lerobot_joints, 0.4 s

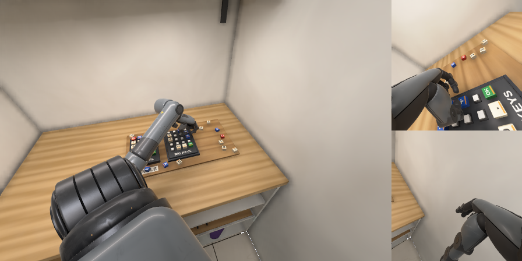R joints 95 68 -53 136 85 -98 89, 449 -54 409, 0 0 -100, 100 -1 0, 96, tips 17 -13 122, 29 106 123, 6 107 125, -18 107 121. L joints -6 36 29 102 53 -78 -26, 461 544 51, 0 0 -100, -98 17 0, 6, tips 17 -30 108, 25 -62 109, 6 -44 70, -13 -40 63. Torso joints 665. Base. Head 50 42. Camera 104 65 607, 48 57 -67, 76 -65 0
{"right_j1.pos": 95.0, "right_j2.pos": 67.9, "right_j3.pos": -53.0, "right_j4.pos": 135.6, "right_j5.pos": 85.4, "right_j6.pos": -98.1, "right_j7.pos": 88.7, "right_grip.pos": 100, "right_thumb_x.pos": 16.9, "right_thumb_y.pos": -12.7, "right_thumb_z.pos": 121.9, "right_index_x.pos": 29.1, "right_index_y.pos": 106.0, "right_index_z.pos": 123.5, "right_middle_x.pos": 5.6, "right_middle_y.pos": 107.0, "right_middle_z.pos": 124.6, "right_ring_x.pos": -18.0, "right_ring_y.pos": 106.8, "right_ring_z.pos": 121.1, "left_j1.pos": -5.6, "left_j2.pos": 35.7, "left_j3.pos": 28.7, "left_j4.pos": 102.2, "left_j5.pos": 53.1, "left_j6.pos": -78.3, "left_j7.pos": -26.3, "left_grip.pos": 6, "left_thumb_x.pos": 17.2, "left_thumb_y.pos": -30.3, "left_thumb_z.pos": 107.7, "left_index_x.pos": 25.3, "left_index_y.pos": -62.1, "left_index_z.pos": 108.7, "left_middle_x.pos": 5.6, "left_middle_y.pos": -43.7, "left_middle_z.pos": 70.4, "left_ring_x.pos": -13.2, "left_ring_y.pos": -40.1, "left_ring_z.pos": 63.0, "t1.pos": 664.9, "forward.pos": 0.0, "left.pos": 0.0, "turn_left.pos": 0.0, "pan.pos": 49.7, "tilt.pos": 41.8}

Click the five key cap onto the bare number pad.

{"right_j1.pos": 94.9, "right_j2.pos": 67.8, "right_j3.pos": -53.0, "right_j4.pos": 135.6, "right_j5.pos": 85.3, "right_j6.pos": -98.1, "right_j7.pos": 88.8, "right_grip.pos": 100, "right_thumb_x.pos": 16.8, "right_thumb_y.pos": -12.7, "right_thumb_z.pos": 121.9, "right_index_x.pos": 29.1, "right_index_y.pos": 105.9, "right_index_z.pos": 123.5, "right_middle_x.pos": 5.6, "right_middle_y.pos": 107.0, "right_middle_z.pos": 124.6, "right_ring_x.pos": -18.0, "right_ring_y.pos": 106.8, "right_ring_z.pos": 121.1, "left_j1.pos": 9.8, "left_j2.pos": 32.8, "left_j3.pos": 18.5, "left_j4.pos": 90.2, "left_j5.pos": 22.1, "left_j6.pos": -73.2, "left_j7.pos": 10.4, "left_grip.pos": 16, "left_thumb_x.pos": 17.2, "left_thumb_y.pos": -24.3, "left_thumb_z.pos": 107.7, "left_index_x.pos": 25.9, "left_index_y.pos": -68.3, "left_index_z.pos": 109.1, "left_middle_x.pos": 5.6, "left_middle_y.pos": -43.7, "left_middle_z.pos": 75.4, "left_ring_x.pos": -13.2, "left_ring_y.pos": -40.1, "left_ring_z.pos": 67.0, "t1.pos": 665.2, "forward.pos": -0.2, "left.pos": 0.0, "turn_left.pos": 0.0, "pan.pos": 49.7, "tilt.pos": 41.8}
